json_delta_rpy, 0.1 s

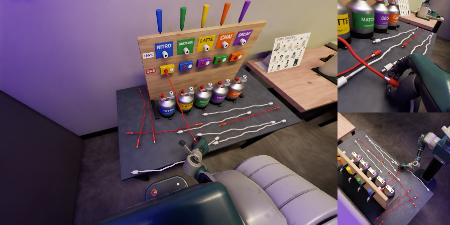R 308 -257 22, 49 -8 -87, 25 -94 23, 17, tips 16 32 123, 24 64 125, 6 64 125, -10 41 65, -21 39 59. Base. Head -16 56. Camera 118 -23 720, 54 -15 -83, -28 -96 0

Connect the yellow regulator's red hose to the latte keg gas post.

{"arm": {"position": {"x": 0.1, "y": 0.0, "z": -0.8}, "grip": 0.23, "thumb": {"thumb_x": -1.0, "thumb_y": -5.5, "thumb_z": 2.3}, "index": {"index_x": 0.0, "index_y": 2.3, "index_z": 1.1}, "middle": {"middle_x": 0.0, "middle_y": 0.9, "middle_z": 1.0}, "ring": {"ring_x": 0.1, "ring_y": -0.3, "ring_z": 1.0}, "little": {"little_x": -0.1, "little_y": -0.1, "little_z": 1.1}}}
